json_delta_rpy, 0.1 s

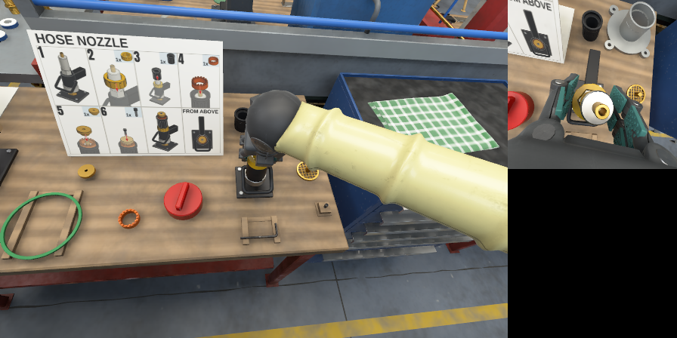R 723 -433 138, 42 -13 -90, -26 -96 2, 57. Camera 402 -284 599, 50 -22 -84, -24 -96 11

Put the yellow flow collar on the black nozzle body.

{"arm": {"grip": 0.69}}
